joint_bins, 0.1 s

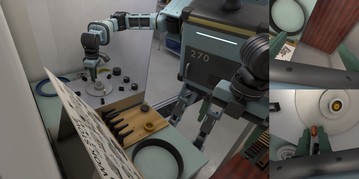R joints 80 73 -65 100 81 -87 83, 446 -457 919, -1 1 -100, 85 53 0, 17. L joints 124 36 -92 91 102 -96 55, 520 192 1099, 0 0 -100, 0 100 0, 110. Torso joints 460. Base. Camera 912 192 1426, -64 -50 -59, -66 75 8

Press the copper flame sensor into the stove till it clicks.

129 128 129 128 129 126 128 40 128 128 128 128 128 128 128 255 128 128 128 128
